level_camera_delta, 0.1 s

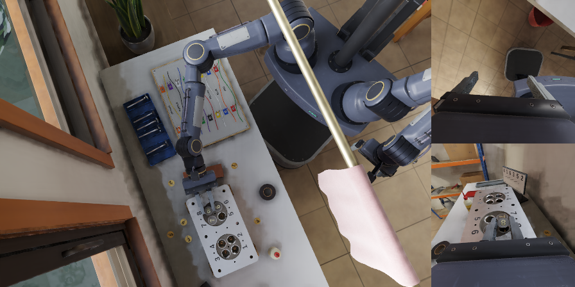R -26 1222 7, 27 36 -89, -96 0 -29, 26. L 496 1151 160, 0 100 0, -72 0 69, 110. Base. Camera 1365, 0 98 19, 100 0 0

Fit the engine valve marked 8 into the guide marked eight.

R501504500500500500474 L500500500500500500500 B500500500
